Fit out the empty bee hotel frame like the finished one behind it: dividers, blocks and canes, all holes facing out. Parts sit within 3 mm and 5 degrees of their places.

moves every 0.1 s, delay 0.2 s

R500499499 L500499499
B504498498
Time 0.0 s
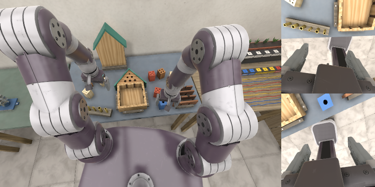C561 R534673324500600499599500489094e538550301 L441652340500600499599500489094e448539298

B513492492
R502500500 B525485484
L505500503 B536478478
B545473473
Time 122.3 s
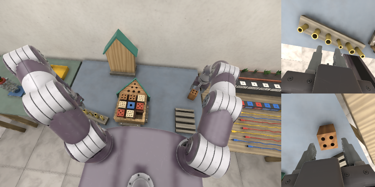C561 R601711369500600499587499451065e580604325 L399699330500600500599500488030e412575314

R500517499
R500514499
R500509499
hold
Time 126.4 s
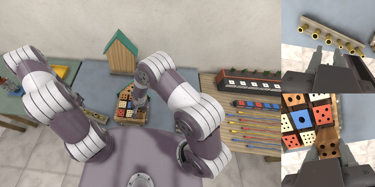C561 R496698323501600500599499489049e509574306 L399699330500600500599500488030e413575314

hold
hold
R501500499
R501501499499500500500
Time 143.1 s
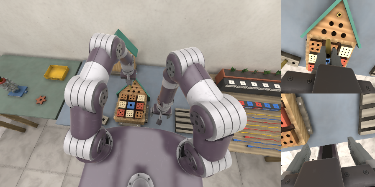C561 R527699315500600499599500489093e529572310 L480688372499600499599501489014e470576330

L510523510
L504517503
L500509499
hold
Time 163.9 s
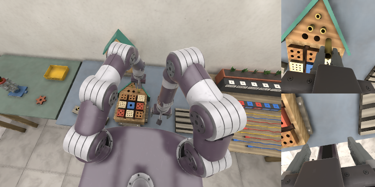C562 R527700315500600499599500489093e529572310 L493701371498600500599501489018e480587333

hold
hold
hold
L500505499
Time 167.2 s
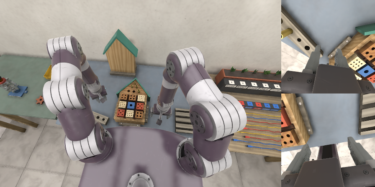C561 R528700315500600499599500489093e529572310 L429701344500600500591500540037e434576327

L451506479500489500500
L455508480500490501500
L469511486500492501500
L484513492
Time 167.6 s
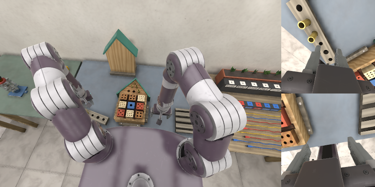C561 R528700315500600499599500489093e529572310 L408703335501600500583499556037e417578320

L494509496500498501500
hold
hold
hold
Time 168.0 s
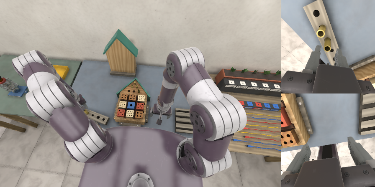C561 R528700315500600499599500489093e530572310 L399708331501600500579500562037e410583318

hold
hold
L501504499
L501509498
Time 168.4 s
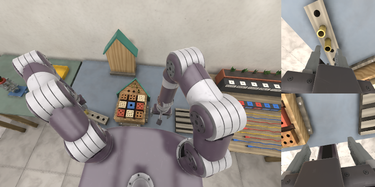C561 R528700315500600499599500489093e529572310 L399708331500600500578500562037e410583318

L501514498499500500500
L501516498
L501513499
L501508499
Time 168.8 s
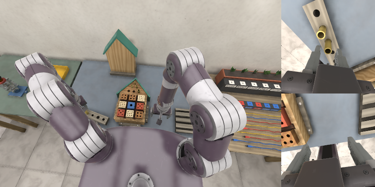C561 R528700315500600499599500489093e529572310 L399712331501600499578500562037e409587319

hold
hold
hold
L501499499500500501463
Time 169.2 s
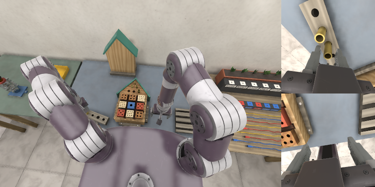C561 R528700315500600499599500489093e530572310 L399717331501600499578500562037e408591320

hold
hold
hold
L500497499
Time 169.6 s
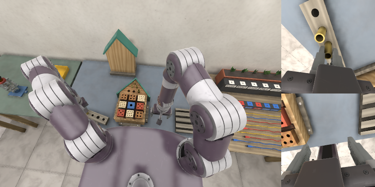C561 R528700315500600499599500489093e529572310 L399717331500600499578501562019e409591320

L501489499
L501477499
L501462499
L503452499
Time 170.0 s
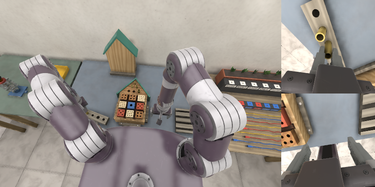C561 R528700315500600499599500489093e530572310 L399714331500600499578501562019e409589319

L510452503500503499500
L519458508500506499500
L533471515500509499500
L545483521500512499500
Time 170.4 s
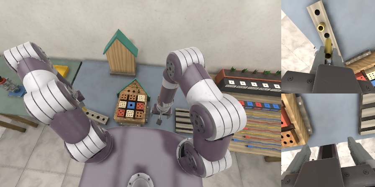C561 R528700315500600499599500489093e529572311 L401695332500600499580501560019e414573315

L550491523500513499500
L552494524500513500500
L552496523500513499500
L552497523500513499500
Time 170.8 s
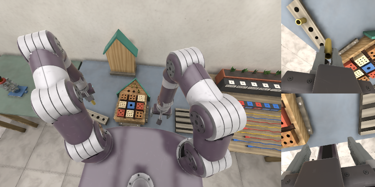C561 R528700315500600499599500489093e529573310 L419688341499600499589501545019e428565318

L552498523500513499500
L552499524501513499500
L552500523501513499500
L552500523500513499500
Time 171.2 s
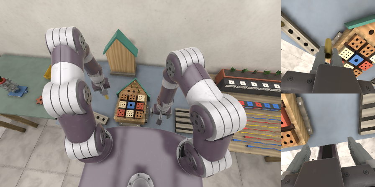C561 R528700315500600499599500489093e529572310 L441687351499600498596502527019e444565324

L551501523500513499500
L551503523500513499500
L551505523500513499500
L550507523501513499500
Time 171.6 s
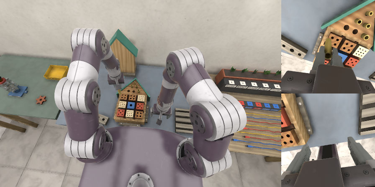C561 R527700315500600499599500489093e529572310 L462688362499600499600501509019e458569328

L542516519501511499500
L531524513501509499500
L516523507
L505519502
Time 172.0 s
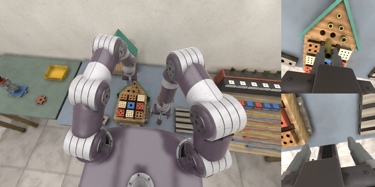C561 R527700315500600499599500489093e529572310 L481693371499600499600501491019e470577332

L501510499
L500503498
hold
hold
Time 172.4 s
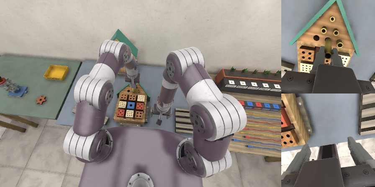C562 R527700315500600499599500489093e529572310 L484700372500600499599500489019e473585334

L499499500
L499500500499500501500
L499501500
L500502499
L500503499
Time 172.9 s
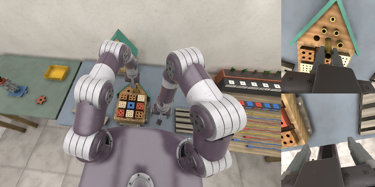C561 R527700315500600499599500489093e529572310 L483700372499600499599501489019e473585334

L500504498
L500503498
hold
hold
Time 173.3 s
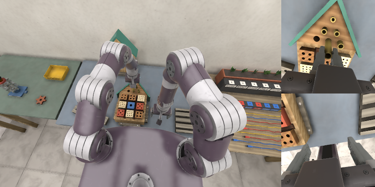C562 R527700315500600499599500489093e529572310 L483702372499600498599501489019e473587335

hold
L500506499
L500513499
L500521500
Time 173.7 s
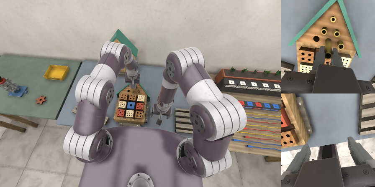C561 R527700315500600499599500489093e529572310 L483702372499600499599501489019e473587335

L500525500
L500522499
L500515499
L500509498
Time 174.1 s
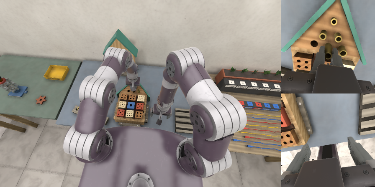C562 R527700315500600499599500489093e529572310 L483712372498600498599501489019e474595336

L500504499501500500510
L500501499
hold
hold
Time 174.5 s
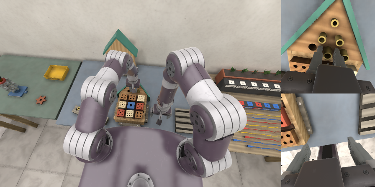C561 R527700315500600499599500489093e529572310 L483716372499600499599501489029e474599337

L500497499
L500487499
L498477498
L486473493
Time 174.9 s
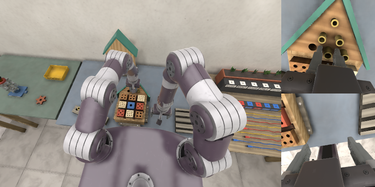C562 R527700315500600499599500489093e529572310 L483715372499600499599501489029e474599337

L471474488500500500508
L460481484
L452488481
L449493480
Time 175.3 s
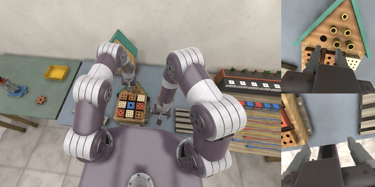C561 R527700315500600499599500489093e529572310 L475704369499600500599501489037e470588335

L449495479
L449497479
L449498479500501500500
L449498480
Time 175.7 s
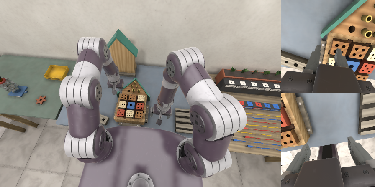C562 R528700315500600499599500489093e529572310 L454702361500600500599500489037e456581333

L449499479
L449500479
L449501479
L449501479
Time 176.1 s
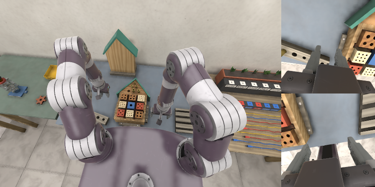C561 R528700315500600499599500489093e529572310 L432701352501600500599499488037e440578330

L449501478
L449503478
L449504479
L451506480
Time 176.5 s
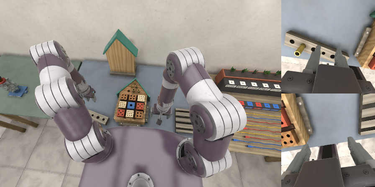C561 R528700315500600499599500489093e529572310 L410702344501600500599499488037e423578324

L455509481
L469512487
L484512493
L494508497
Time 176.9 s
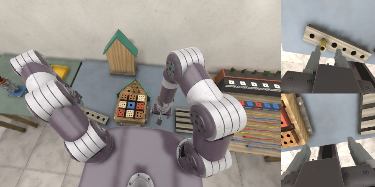C561 R528700315500600499599500489093e530572310 L391706336501600500599499488037e409582317

hold
hold
hold
L501504497500499500500
